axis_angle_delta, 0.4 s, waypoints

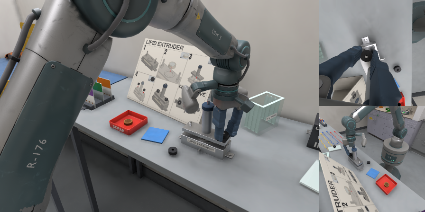R 559 -280 74, 0 0 -100, -58 81 0, 27. Camera -7 -267 473, 84 26 -47, 28 -96 -4

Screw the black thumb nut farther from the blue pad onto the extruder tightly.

position: -0.1 0.2 0.0; rotation: -0.28 -0.56 0.78 1.0; gripper: 3.8
